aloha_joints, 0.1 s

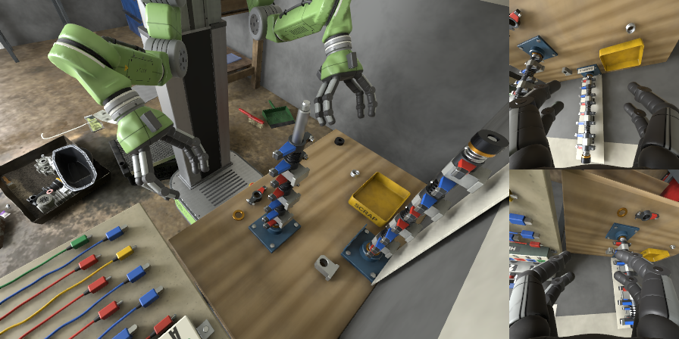R joints 49 -40 50 110 77 -118 -102, 397 -335 923, 65 16 -74, -25 97 -1, 64, tips 19 -40 147, 18 40 147, -18 39 147, -18 -40 147. L joints -14 -44 71 91 33 -91 -71, 503 65 951, 62 -26 -74, 40 92 0, 98, tips 19 57 146, 18 -57 146, -18 -57 147, -18 57 147. Torso joints 691. Base. Camera 687 -444 1285, -46 48 -75, 68 73 5
[-0.247, -0.765, 1.247, 1.580, 0.580, -1.594, -1.244, 0.78, 0.019, 0.057, 0.146, 0.018, -0.057, 0.146, -0.018, -0.057, 0.147, -0.018, 0.057, 0.147, 0.856, -0.702, 0.870, 1.912, 1.336, -2.051, -1.788, 0.51, 0.019, -0.040, 0.147, 0.018, 0.040, 0.147, -0.018, 0.039, 0.147, -0.018, -0.040, 0.147, 0.691, 0.000, 0.000, 0.000]

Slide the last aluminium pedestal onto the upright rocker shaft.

[-0.252, -0.745, 1.246, 1.559, 0.576, -1.595, -1.239, 0.79, 0.019, 0.057, 0.146, 0.018, -0.057, 0.146, -0.018, -0.057, 0.146, -0.018, 0.057, 0.146, 0.849, -0.686, 0.867, 1.894, 1.329, -2.047, -1.785, 0.51, 0.019, -0.040, 0.147, 0.018, 0.040, 0.147, -0.018, 0.040, 0.147, -0.018, -0.040, 0.147, 0.691, 0.029, -0.017, -0.002]
